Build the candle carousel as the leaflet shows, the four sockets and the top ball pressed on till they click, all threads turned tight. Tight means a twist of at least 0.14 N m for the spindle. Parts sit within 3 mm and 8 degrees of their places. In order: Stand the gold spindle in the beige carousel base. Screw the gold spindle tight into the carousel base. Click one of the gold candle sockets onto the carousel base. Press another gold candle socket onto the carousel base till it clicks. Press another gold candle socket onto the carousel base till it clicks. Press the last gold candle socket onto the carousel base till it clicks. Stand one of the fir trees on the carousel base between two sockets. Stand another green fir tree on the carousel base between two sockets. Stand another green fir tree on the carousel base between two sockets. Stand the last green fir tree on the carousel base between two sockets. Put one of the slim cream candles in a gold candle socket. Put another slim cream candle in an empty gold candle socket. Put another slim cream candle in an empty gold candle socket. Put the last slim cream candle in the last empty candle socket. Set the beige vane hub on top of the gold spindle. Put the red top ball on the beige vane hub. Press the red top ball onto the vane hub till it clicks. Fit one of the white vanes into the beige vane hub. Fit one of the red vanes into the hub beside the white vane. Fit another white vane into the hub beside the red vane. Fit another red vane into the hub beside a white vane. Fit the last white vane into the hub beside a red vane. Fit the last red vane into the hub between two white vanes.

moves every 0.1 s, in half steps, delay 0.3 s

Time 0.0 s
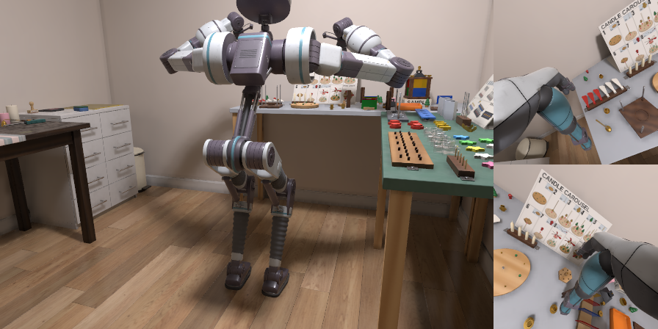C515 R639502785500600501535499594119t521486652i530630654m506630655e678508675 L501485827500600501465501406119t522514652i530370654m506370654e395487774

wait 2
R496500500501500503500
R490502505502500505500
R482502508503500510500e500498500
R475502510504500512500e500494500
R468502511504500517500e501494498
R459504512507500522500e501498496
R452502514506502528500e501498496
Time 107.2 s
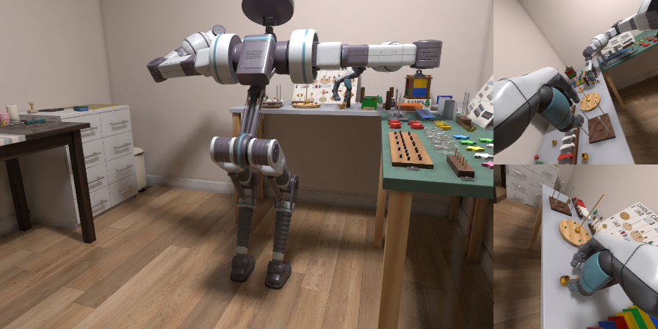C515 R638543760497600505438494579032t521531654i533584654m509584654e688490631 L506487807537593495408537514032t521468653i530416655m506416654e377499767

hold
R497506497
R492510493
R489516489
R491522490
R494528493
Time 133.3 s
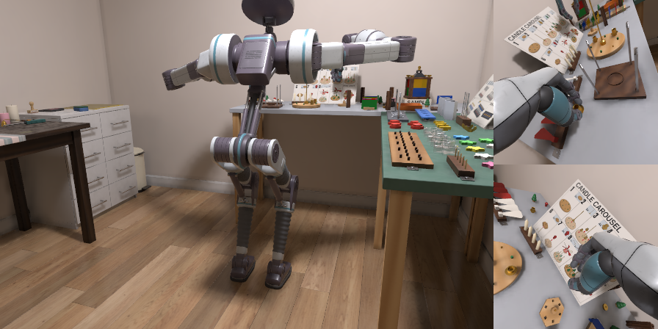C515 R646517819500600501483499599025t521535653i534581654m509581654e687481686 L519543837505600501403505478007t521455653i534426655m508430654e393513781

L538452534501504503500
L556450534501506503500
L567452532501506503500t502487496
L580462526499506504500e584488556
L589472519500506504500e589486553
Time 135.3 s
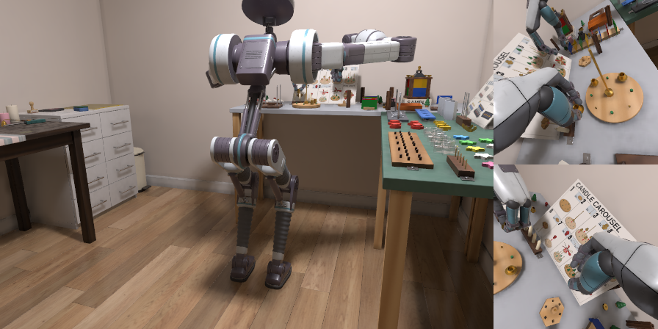C515 R646517818500600501483499599025t521535653i534581654m509581654e687481686 L586532823496600501400496498007t521455653i534426654m509430654e456512810

L500518494498502499500
L500510500
hold
L500500500
hold
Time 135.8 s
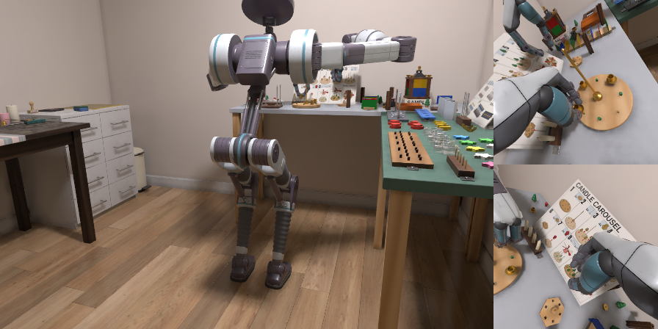C515 R646517818500600501483499599025t521535653i534581654m509581654e687481686 L588539816496600501400496500007t521455653i534426654m509430654e456516809

hold
L499504502
L499508502
L499510502t504487496i498510497
L500510500502500501500
L499512502
L500510500
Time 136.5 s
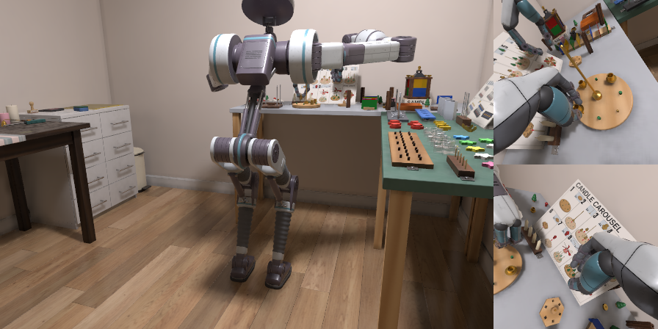C515 R646517818500600501483499599025t521535653i534581654m509581654e687481686 L588540816496600501400496500007t521455653i534426654m509430654e456517809

L499508502
L500506500
L500506500
L500506500
L500506500
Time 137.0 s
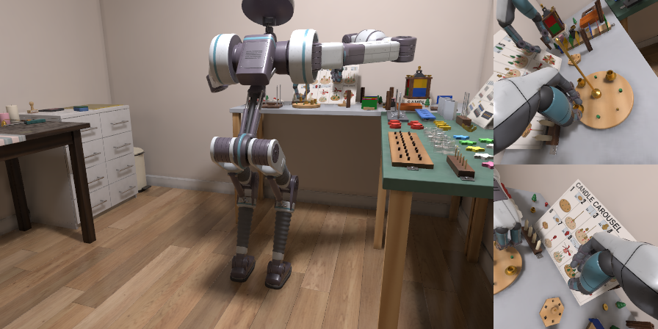C515 R646517819500600501483499599025t521535653i534581654m509581654e687481686 L588543817496600501400496500007t522455653i534426655m509430654e455518808

L500506500
L500508500
L499512502
L499516502
L499520502i497511496m500502500
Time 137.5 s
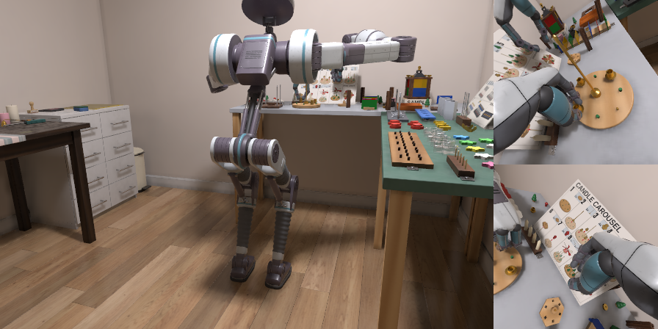C515 R646517818500600501483499599025t521535653i534581654m509581654e687481686 L588544816496600501400496500006t522455653i534426655m509431654e455519808

L499522502
L497522501
L497522501
L498514499
L500504500
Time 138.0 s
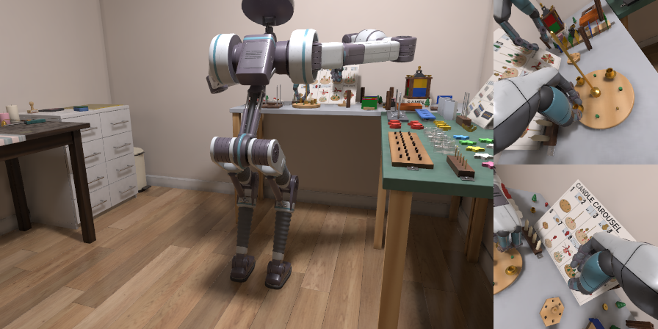C515 R646517818500600501483499599025t521535653i534581654m509581654e687481686 L588545817497600502400497500006t522455653i533426654m508431653e455520808

L500496500m500500501e499490502
L500494500
hold
hold
Lt501490497i499508497
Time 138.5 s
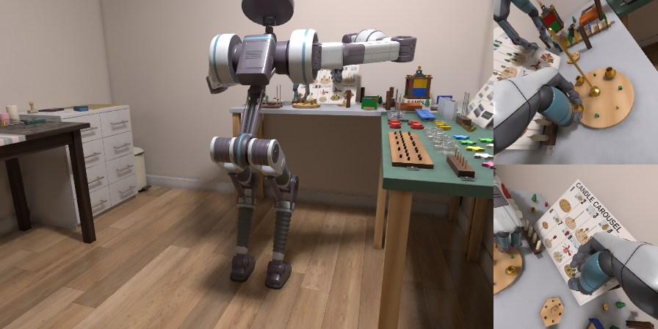C515 R646517819500600501483499599025t521535653i534581654m509581654e687481686 L588546817496600501400496500007t522456653i533426654m508431654e455520808

L500498500500498500500t500497499i500503499
Lt500501500i500499500
L500498500500500500500m500499500
Lt500501500i499499500
Li500499500m500498500
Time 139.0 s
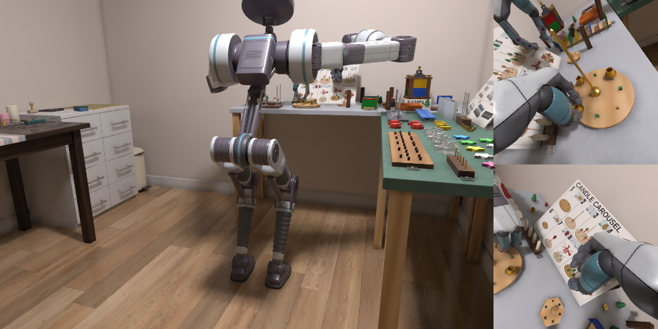C515 R646517819500600501483499599025t521535653i534581654m509581654e687481686 L588546817496600501400496499008t522456653i534425655m508431655e455519808

Lt500503500i500497500m500496500
Lt500507500i500493500m500490500
L500494500m500488500
L500486500t500501500i500501500m501497500
L499476502t500501500i501500500m501498500
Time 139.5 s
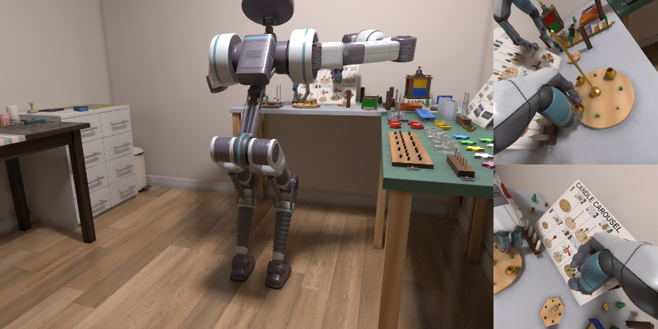C515 R646517819500600501483499599025t521535653i534581654m509581654e687481686 L588545817496600501400496500014t522459653i533422655m508427655e455519808

L499470504t500504500i500497500m500497500
L493460512500498500500
L489452524500494500500t500504500i500498500m500497500
L482444540499490497500
L476444553499488497500
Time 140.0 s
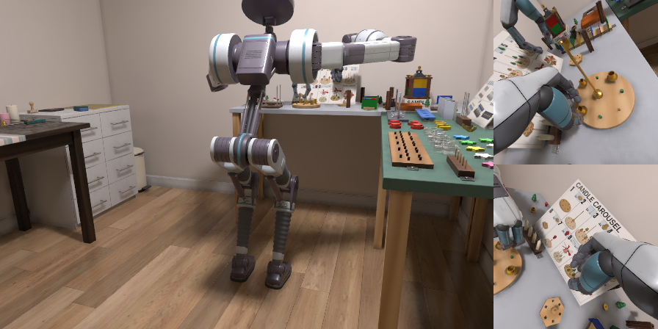C515 R646517818500600501483499599025t521535653i534581654m509581654e687481686 L587540817496600502400496500028t522466653i534417655m509418655e456517809

L469444565501486498500e477464504
L465446574501484498500
L464454583501482496500
L460464588501482496500
L459478591501482496500
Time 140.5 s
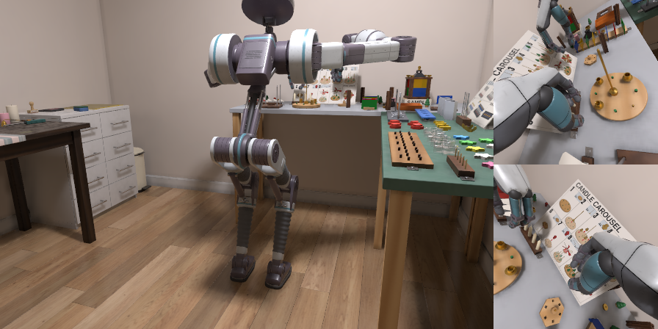C515 R646517819500600501483499599025t521535653i534581654m509581654e687481686 L582526830498600501401498490032t521468653i534416655m509416655e453510810

L458490593501482498500
L459506591501482498500e480494497
L459516589503482497500
L461532586503480497500
L463546580501480496500
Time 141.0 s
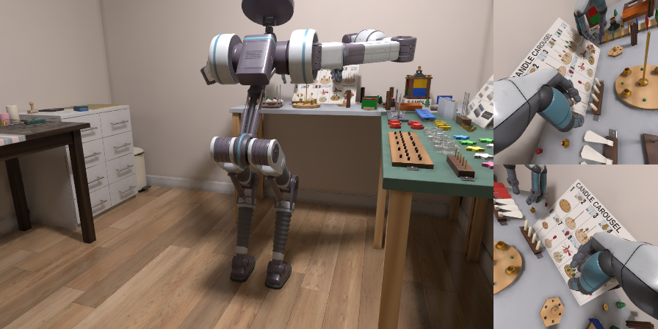C515 R646517818500600501483499599025t521535653i534581654m509581654e687481686 L571519853500600500403500474032t521468653i534416655m509416655e448506810

L465560574501482498500
L469568570503484497500
L473566558503484497500
L477558549501486498500e488520491
L483544539501488498500e493510495
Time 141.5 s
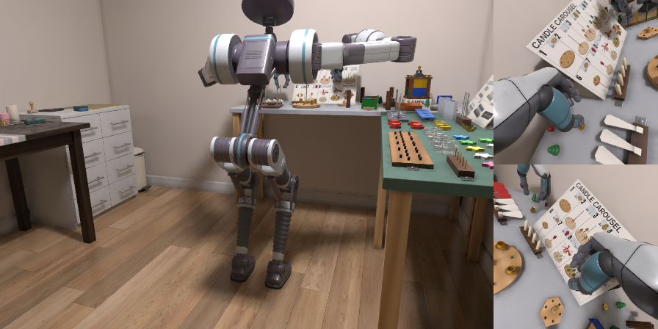C515 R646517819500600501483499599025t521535653i534581654m509581654e687481686 L562530874503600501409503459032t521468653i534416655m509416655e444509808

L487534527503492499500
L492522514
hold
hold
hold
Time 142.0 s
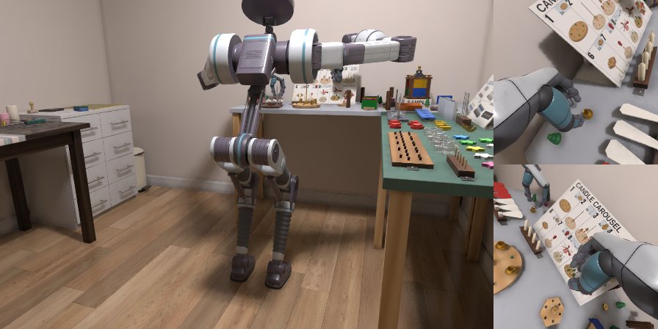C515 R646517818500600501483499599025t521535653i534581654m509581654e687481686 L557542884504600502414505450032t521468653i534416655m509416655e442514807

hold
L504504495
L506508490
L508516486
L505522487
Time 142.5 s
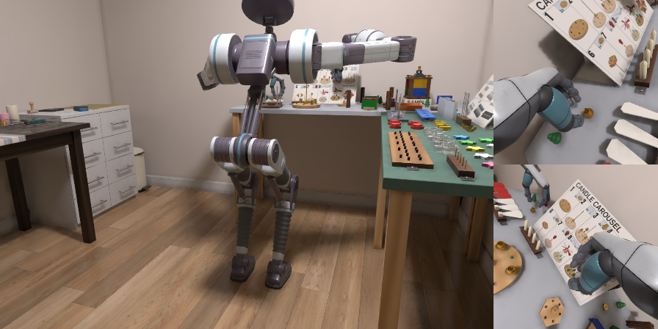C515 R646517818500600501483499599025t521535653i534581654m509581654e687481686 L557542884504600503414505450032t521468653i534416655m509416655e442514807

L504528491
L502528494t500498500i500503500m500502500
L501524498t500494500i500506500m500505500
L500518500i500506500m500505500
Li500506500m500505500
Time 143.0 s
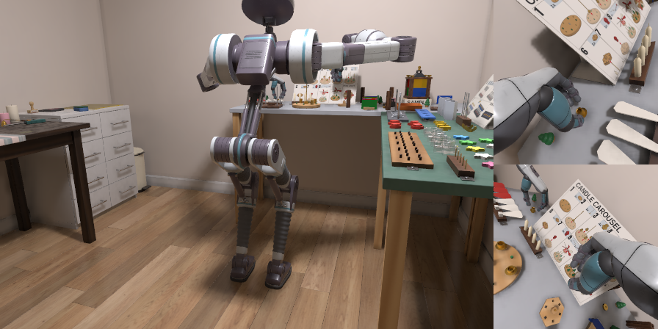C515 R646517818500600501483499599025t521535653i534581654m509581654e687481686 L559547882504600503414505450032t521468653i534416655m509416655e441517806

Lt500496500i500506500m500505500
Lt500496500i500506500m500505500
Lt500496500i500506500m500505500
Lt500496500i500506500m500505500
Lt500501500i500501499m500505500
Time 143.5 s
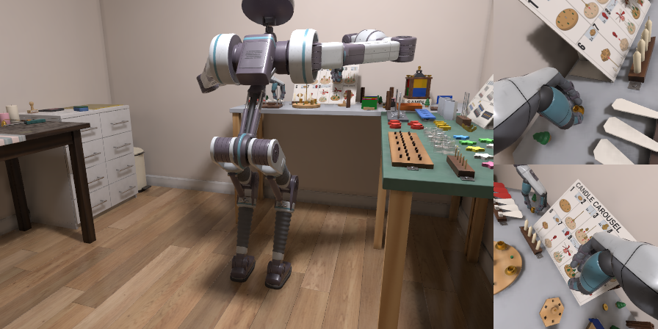C515 R646517819500600501483499599025t521535653i534581654m509581654e687481686 L559550881504600503414505450016t522461653i534425655m509424655e441519805

Lm500506500
Lt500495499i499505499m500501499
Lt501489497i499507499m500501498
Lt501486497i499508499m500502498
L500496500
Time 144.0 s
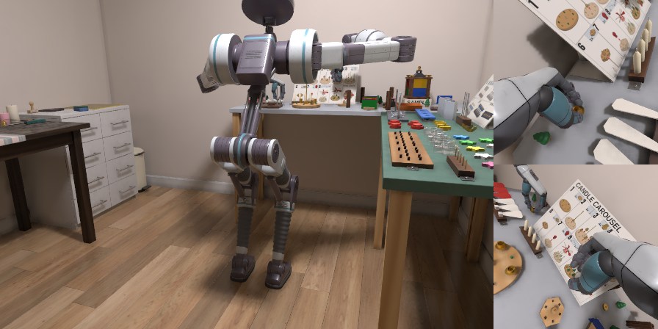C515 R646517819500600501483499599025t521535653i534581654m509581654e687481686 L559550881504600503414505450011t521461654i534429654m509431655e441519805

L500490500t502489497i498507497m499504498
L500482500
L500476500
L500474500
L502474501
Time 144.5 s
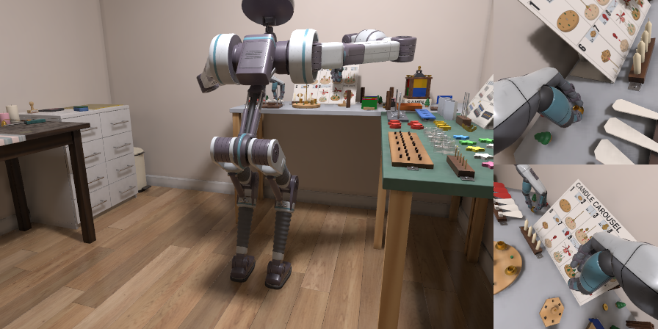C515 R646517819500600501483499599025t521535653i534581654m509581654e687481686 L559549881504600503414505450008t520458653i534430655m509429654e441518805

L502478501
L500484500t503489497i498508498
hold
L500498500t503488497i498509497
hold
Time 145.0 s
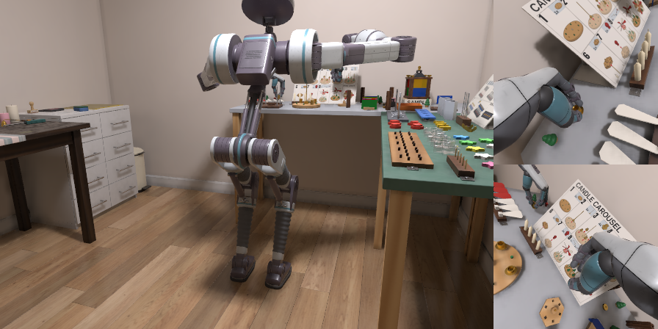C515 R646517819500600501483499599025t521535653i534581654m509581654e687481686 L559543882504600503414505450008t520458653i534430655m509430654e442516806

Lm500504499
L500498500
L500484500t503487496m500505498
L501466496i498509497e499480504
L503454486498498499500t504486496e498474506
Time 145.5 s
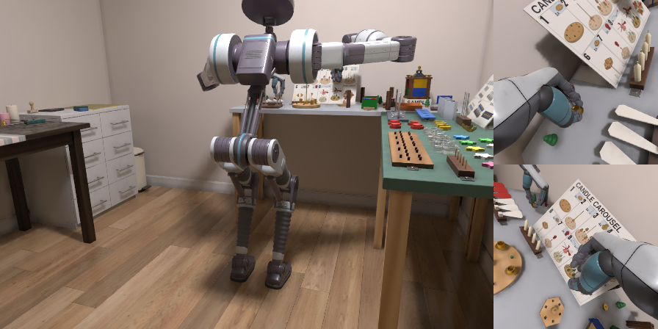C515 R646517819500600501483499599025t521535653i534581654m509581654e687481686 L559542882504600503414505450007t520458653i534431655m509430654e442515806

L506452474
L508456456498498499500
L513462439499498497500i497510496
L518474419
L522486403496500499500
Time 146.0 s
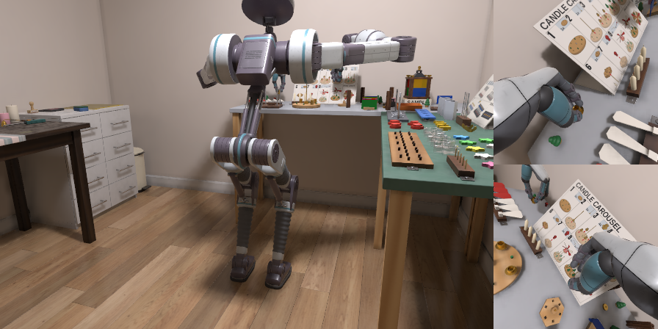C515 R646517818500600501483499599025t521535653i534581654m509581654e687481686 L560533878505600502414505449007t521458653i534430655m509430654e441511807

L525496394496500499500e481504493
L526500392496498499500e483502494
L524500392496498499500e487504495
L525500390e494508498
L525500390496500499500e503510499
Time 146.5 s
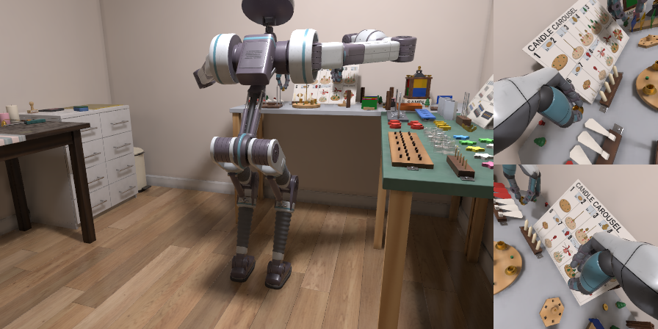C515 R646517819500600501483499599025t521535653i534581654m509581654e687481686 L565529855507600501415506448007t521458653i534430655m509430654e437511806

L527502390496500499500e504508500
L526506392497498497500e508508501
L524512393
L523518395496500499500
L523524402496500499500
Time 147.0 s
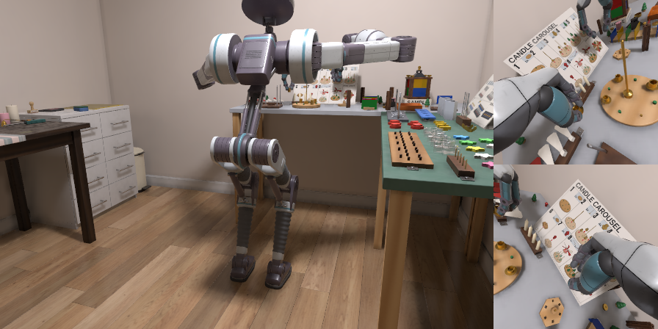C515 R646517819500600501483499599025t521535653i534581654m509581654e687481686 L571529827508600500416507446007t521458653i534430655m509430654e435513805

L520532414
L517534427498498499500
L512532447
L510528463498500499500e509514499
L505522481
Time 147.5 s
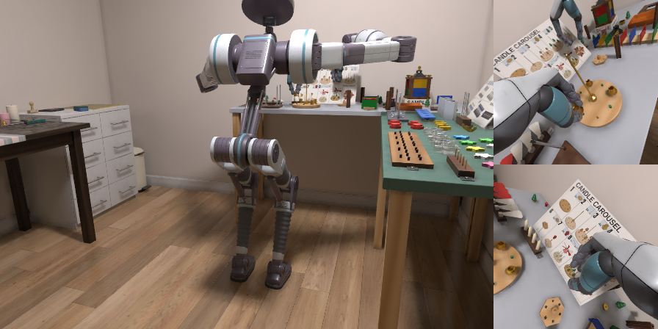C515 R646517818500600501483499599025t521535653i534581654m509581654e687481686 L577535802510599498417508445007t521458653i534431655m509430654e440518805

L501518492
hold
L500504500
Li498511496m500504499
hold
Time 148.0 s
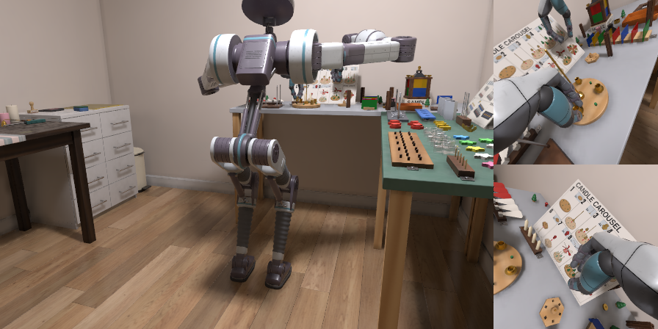C515 R646517819500600501483499599025t521535653i534581654m509581654e687481686 L578541795511599498417507445007t521458653i534431655m509430654e442522805

hold
L500504500
L500508500502500501500
L500512500504500501500
L501510498
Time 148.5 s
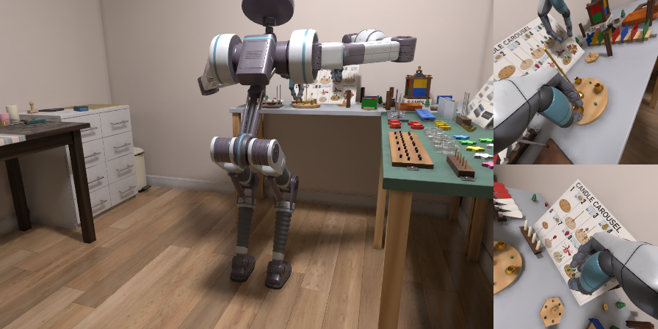C515 R646517819500600501483499599025t521535653i534581654m509581654e687481686 L578541795511599497417507445007t521458653i534431655m509430655e442522805

L501508498501500503500
L500506500
L500506500
L500506500
L500506500
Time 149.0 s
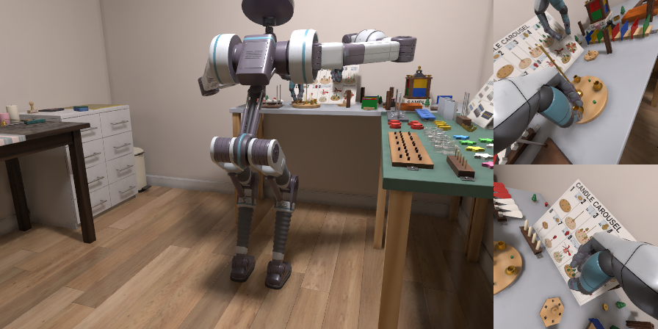C515 R646517819500600501483499599025t521535653i534581654m509581654e687481686 L578544795509600499417507445007t521458653i534431655m509430655e442523804

L500508500
L500510500
L500514500
L500518500500500500500
L500522500
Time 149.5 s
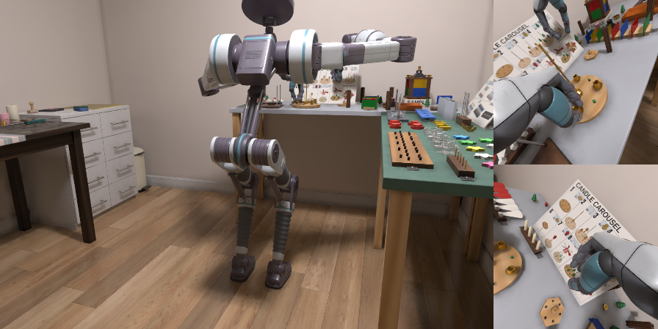C515 R646517818500600501483499599025t521535653i534581654m509581654e687481686 L578544795509600499417507445007t521458653i534431655m509430655e442524804

L500524500
L500526500
hold
L500518500t501485496i498507498m500505498
L500510500
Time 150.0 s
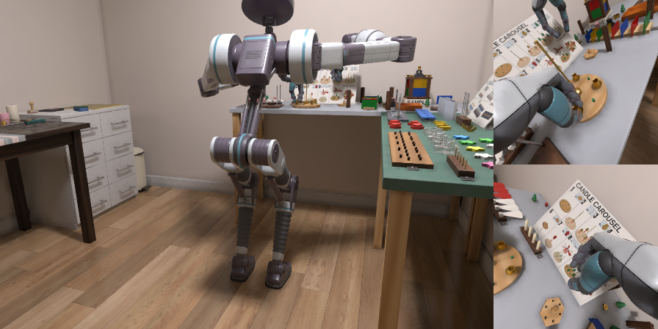C515 R646517818500600501483499599025t521535653i534581654m509581654e687481686 L579546795510600500417508445007t522458653i534432655m509431654e442525804

L500500500
L500498500
hold
Lt501488496m499505498
Lt501490497i498507497m499504498
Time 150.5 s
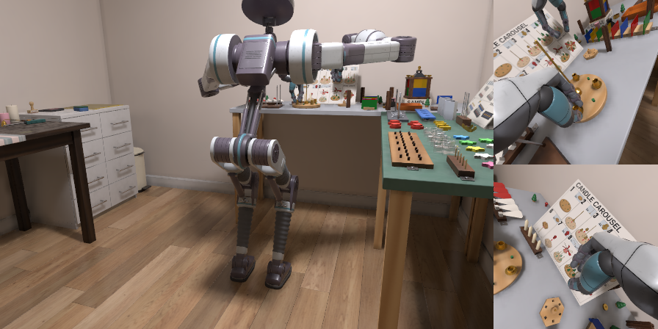C515 R646517818500600501483499599025t521535653i534581654m509581654e687481686 L578546795509600500417507445007t521458653i534431655m509430654e442525804

Lt501493498i499505498m500503499
Lt500497500i500502500m500501500
Lt501500500i500499500m501500500
Lt501500500m500499500
Lt500500499i500499500m500499500
Lt500501500i500499500m500499500
Lt500503500i500497500m500496500
Lt500506500i500492499m500492500
Lt500507500i499488499m500489500
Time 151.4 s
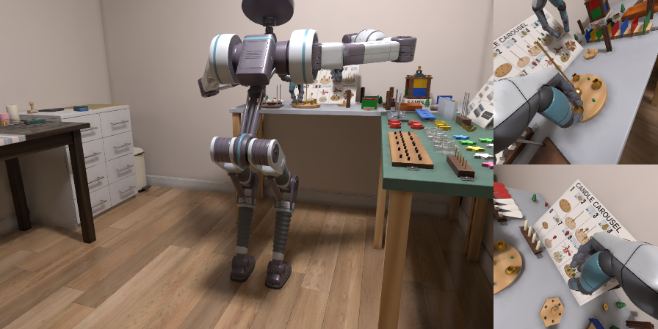C515 R646517819500600501483499599025t521535653i534581654m509581654e687481686 L578546795509600499417507445011t522460653i535429656m509429654e442525804

L502494501t500503500i499492500m500494500
L501486503t500498500i499499500m501500500
L499474504t500501500i500499500m500499500e500480506
L498468506t500505500i500496500m500495500e500474506
L494456517
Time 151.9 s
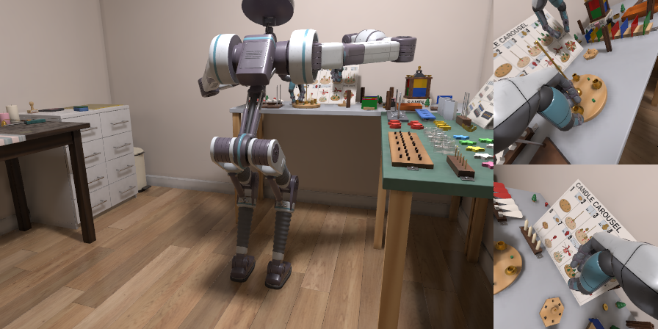C515 R646517819500600501483499599025t521535653i534581654m509581654e687481686 L579545795509600499417507445028t521466654i534418655m509419654e442525804

L489450528
L483442545
L480438557500498500500
L475438572
L470442583501498503500
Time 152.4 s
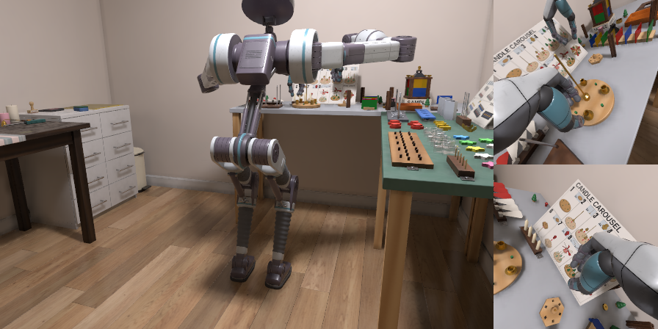C515 R646517818500600501483499599025t521535653i534581654m509581654e687481686 L577535799509600499417507445036t521470654i533414655m509414654e442519805

L467454592e472466500
L466466594502498501500e475472497
L462482599502498501500e472484494
L463490602502498501500e477490493
L462498605
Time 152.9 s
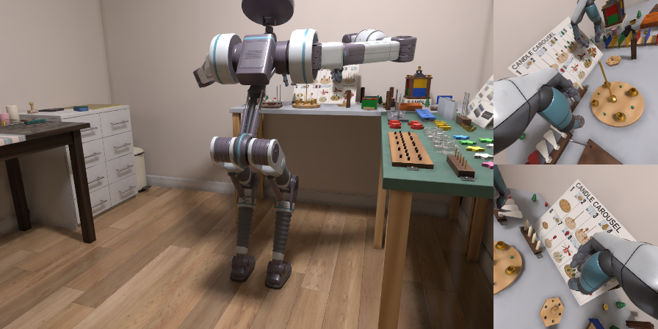C515 R646517818500600501483499599025t521535653i534581654m509581654e687481686 L570521819508600500417507444036t521471654i533414655m509414654e437510806

L462498605502498501500
L462502605
L462502605502498501500
L462502605502498501500e499490502
L462500605502496501500
